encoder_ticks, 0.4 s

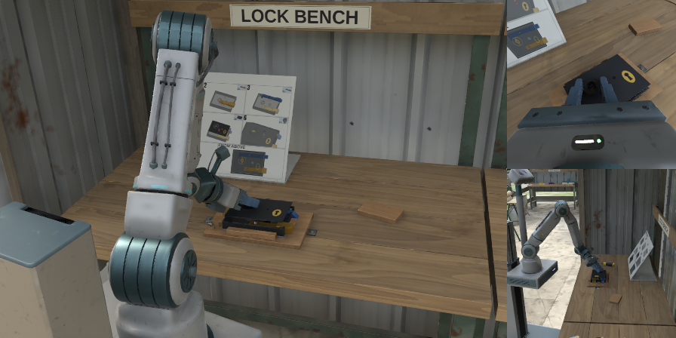R joints -16 35 16 132 -121 54 -22, 552 120 67, 78 -27 -56, -31 -95 3, 34. Torso joints 527. Base. Camera -497 -519 754, 77 46 -44, 49 -87 -5
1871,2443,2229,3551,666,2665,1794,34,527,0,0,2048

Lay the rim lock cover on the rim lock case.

1862,2457,2224,3542,679,2670,1776,0,527,0,0,2048
